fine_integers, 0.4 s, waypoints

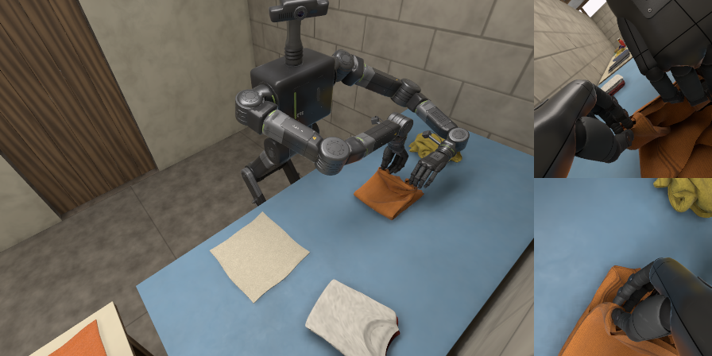R 339 176 884, -2 -46 -89, 3 89 -46, 0, tips 16 42 122, 21 56 124, 4 57 124, -13 53 121, -28 55 109. L 465 188 888, -2 -52 -85, 3 85 -52, 0, tips 16 -43 122, 21 -57 125, 4 -56 124, -12 -52 121, -28 -54 109. Base. Camera 790 -679 1712, -61 39 -69, 61 79 -9
33871,17590,88354,-567,-30394,7462,0,1590,4182,12225,2133,5648,12442,391,5679,12396,-1263,5339,12140,-2763,5540,10946,46483,18786,88789,-498,-30145,8468,0,1584,-4264,12220,2088,-5733,12512,357,-5564,12425,-1231,-5211,12145,-2770,-5403,10921,0,0,0

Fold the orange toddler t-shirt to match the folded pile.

33881,18274,85878,-579,-30430,7522,0,1601,4965,11925,2069,5191,12309,402,5498,12315,-1263,5398,12139,-2747,5607,10946,46451,19560,86064,-493,-30060,8593,51,1603,-5031,11929,2045,-5042,12272,377,-5345,12329,-1232,-5204,12146,-2764,-5399,10921,0,0,0
